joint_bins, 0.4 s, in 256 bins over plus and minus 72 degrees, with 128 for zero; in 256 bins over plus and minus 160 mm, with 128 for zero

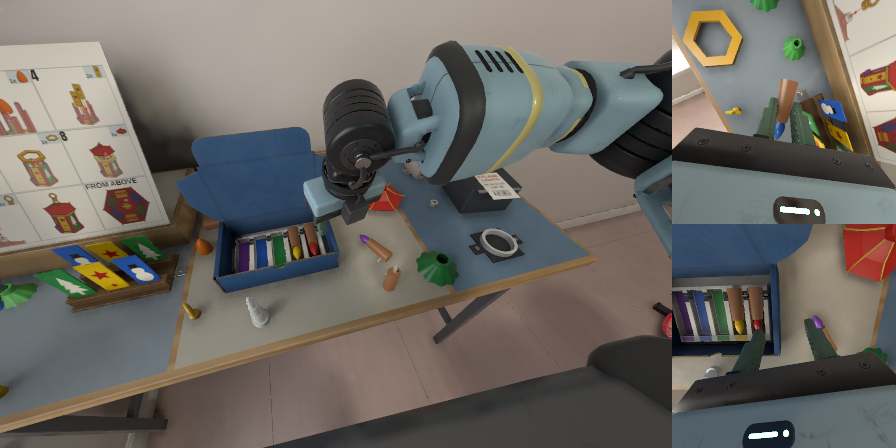R joints 138 28 -96 112 -94 82 70, 502 -71 86, 27 4 -96, 26 -96 4, 56. L joints 131 78 -83 128 -103 106 103, 437 426 115, 22 33 -92, 85 -53 1, 19. Torso joints 296. Base. Camera 224 -15 395, 66 -12 -74, -19 -98 0

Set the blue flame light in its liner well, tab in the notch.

127 139 127 120 154 143 81 129 141 105 123 131 137 128 128 33 127 128 128 128
